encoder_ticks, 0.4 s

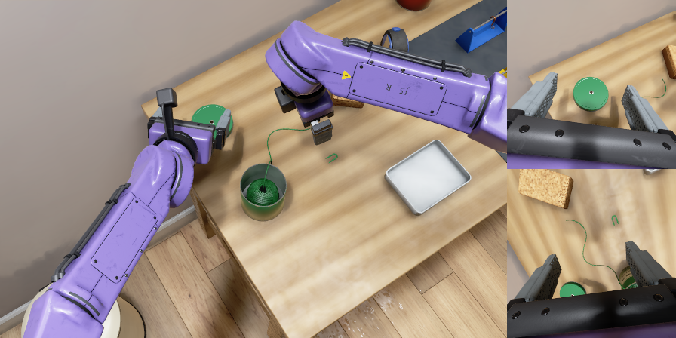R joints 109 37 74 80 54 115 103, 596 -247 140, 8 -23 -97, -98 17 -12, 94. L joints 109 6 54 69 85 17 33, 701 -84 109, 62 -53 -57, -65 -76 0, 94. Torso joints 672. Camera 269 54 892, 34 -20 -92, -50 -86 0
3289,2467,2893,2959,2663,3362,3216,94,3284,2116,2658,2831,3017,2246,2424,94,672

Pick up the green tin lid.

3204,2389,2897,2738,2711,3375,3234,94,3285,2116,2657,2833,3014,2244,2429,94,672
